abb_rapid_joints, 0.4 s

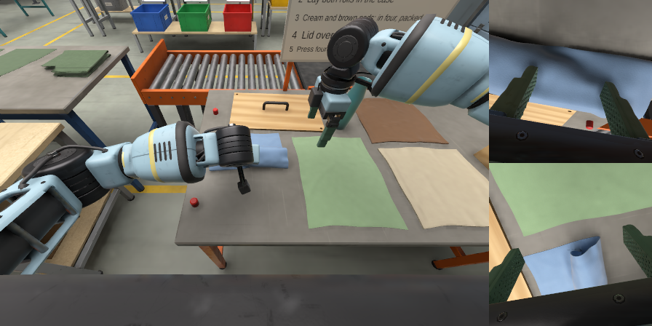R joints 122 35 -89 85 93 -93 -39, 577 -205 141, -1 -1 -100, -100 1 1, 110. L joints 97 17 -82 105 38 -93 82, 538 18 48, 54 -1 -84, 1 100 0, 71. Torso joints 384. Base. Head 0 53. Camera 197 0 478, 60 0 -80, 0 -100 0
T_ROB_R: MoveAbsJ [122.2,35.1,-89.5,84.9,92.8,-93.3,-39.5], vmax, fine, tool0;
T_ROB_R: g_MoveTo 109.8;
T_ROB_L: MoveAbsJ [97.1,17.3,-81.8,105.3,38.2,-92.8,81.8], vmax, fine, tool0;
T_ROB_L: g_MoveTo 70.6;
Set_torso [383.5];
Set_base [0.0,0.0,0.0];
Set_head [0.1,53.0];

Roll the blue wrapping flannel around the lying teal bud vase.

T_ROB_R: MoveAbsJ [122.2,35.1,-89.5,84.8,92.8,-93.3,-39.5], vmax, fine, tool0;
T_ROB_L: MoveAbsJ [97.3,16.7,-81.3,101.5,38.4,-90.7,79.4], vmax, fine, tool0;
